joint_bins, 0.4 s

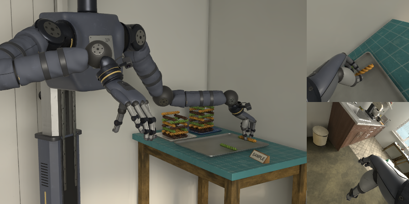R joints 37 69 -36 125 -129 76 -133, 491 -306 283, 0 0 -100, 100 0 0, 96, tips 15 -12 123, 21 106 124, 4 106 125, -13 107 122, -28 104 102. L joints 2 36 34 67 10 -58 30, 386 724 42, 0 0 -100, -42 -91 0, 2, tips 15 -35 124, 16 -59 125, 6 -44 72, -10 -40 63, -21 -40 57. Torso joints 790. Base. Camera 1151 -1181 541, -56 81 -16, 82 57 0

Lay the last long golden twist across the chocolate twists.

129 127 128 127 128 129 128 255 128 128 128 128 128 128 128 128 128 128 128 128 128 128 128 97 105 165 200 89 57 192 0 128 128 128 128 128 128 128 128 126 128 128 125 128 128 127 128 128 128 128
